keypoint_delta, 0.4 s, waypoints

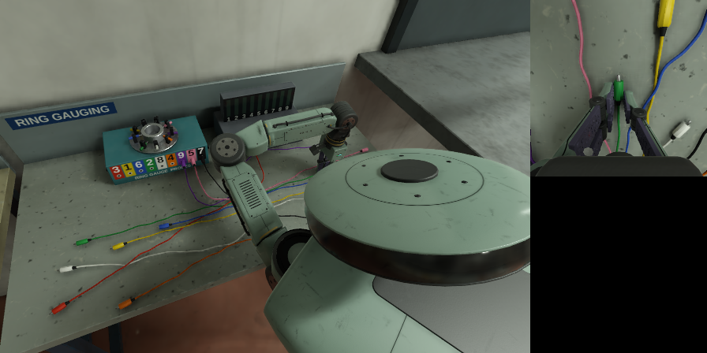R 277 767 697, 0 100 0, 38 0 -92, 13. Base. Camera 792, 6 76 65, 100 -8 0

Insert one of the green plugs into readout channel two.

R461452501500499487499499516 B500500500
